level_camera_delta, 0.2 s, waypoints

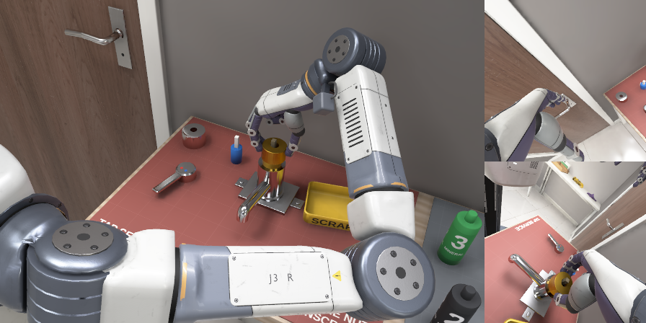R 71 508 610, 0 100 0, -93 0 36, 38, tips 15 19 124, 23 71 125, 6 71 125, -10 41 57, -22 41 51. L -309 270 759, 0 100 0, -45 0 -89, 96, tips 15 12 123, 21 -106 124, 4 -106 125, -13 -107 122, -28 -104 102. Camera 1487, 2 67 74, 100 -3 0

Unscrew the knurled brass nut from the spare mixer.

R500481500500500500485t502530491i498484496m500485495r500501499l500500500 L500500500
